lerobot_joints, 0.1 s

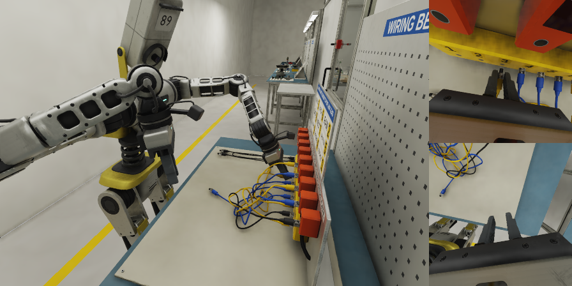R joints 100 88 -72 125 104 -102 14, 328 -348 262, 18 7 -98, 42 -91 1, 24. L joints 97 20 -118 87 -118 55 -98, 582 84 68, 54 0 -84, -1 -100 0, 14. Torso joints 444. Base. Camera 553 -764 530, -27 88 -38, 95 30 0
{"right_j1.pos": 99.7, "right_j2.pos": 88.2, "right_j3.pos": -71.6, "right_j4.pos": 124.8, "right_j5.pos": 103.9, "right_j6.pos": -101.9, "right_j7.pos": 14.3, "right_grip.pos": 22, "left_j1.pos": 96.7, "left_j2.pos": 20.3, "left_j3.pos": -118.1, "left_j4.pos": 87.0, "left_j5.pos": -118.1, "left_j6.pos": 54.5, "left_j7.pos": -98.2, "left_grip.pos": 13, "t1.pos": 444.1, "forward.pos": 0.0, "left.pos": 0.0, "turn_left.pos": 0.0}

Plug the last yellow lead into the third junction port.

{"right_j1.pos": 99.7, "right_j2.pos": 88.2, "right_j3.pos": -71.6, "right_j4.pos": 124.8, "right_j5.pos": 103.9, "right_j6.pos": -101.9, "right_j7.pos": 14.3, "right_grip.pos": 22, "left_j1.pos": 96.3, "left_j2.pos": 19.7, "left_j3.pos": -117.9, "left_j4.pos": 85.2, "left_j5.pos": -117.3, "left_j6.pos": 54.1, "left_j7.pos": -99.5, "left_grip.pos": 0, "t1.pos": 444.1, "forward.pos": 0.1, "left.pos": 0.0, "turn_left.pos": 0.0}
